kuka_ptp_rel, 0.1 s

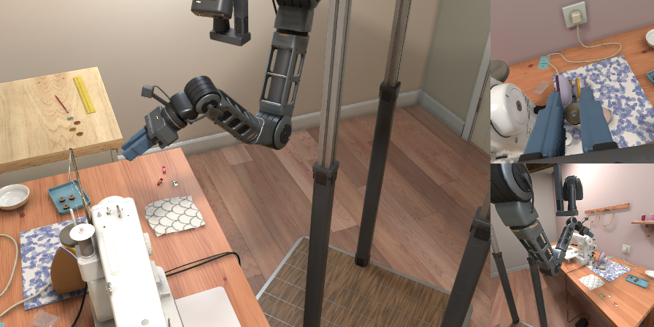R joints -98 21 13 117 145 86 24, 454 586 350, 57 62 -54, 72 -69 -3, 20. Torso joints 469. Camera -340 1337 1090, 42 -68 -60, -85 -52 -2

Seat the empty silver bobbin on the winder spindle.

PTP_REL {A1 -0.24, A2 1.98, A3 -0.85, A4 -2.46, A5 0.27, A6 -0.93, A7 -0.44}
GRIP(0.0)
